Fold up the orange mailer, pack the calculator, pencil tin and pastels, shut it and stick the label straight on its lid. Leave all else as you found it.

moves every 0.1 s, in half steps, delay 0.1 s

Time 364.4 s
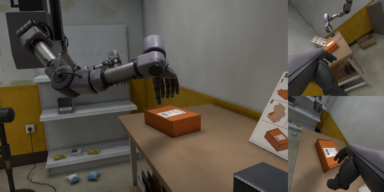C512 R516554470503600508536491593060t515510624i524584626m505585626r486585622l464585610e436531448 L459563635508598484456517588096t515512623i526396625m505394625r484394622l460398603e375547676

hold
hold
hold
hold
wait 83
done
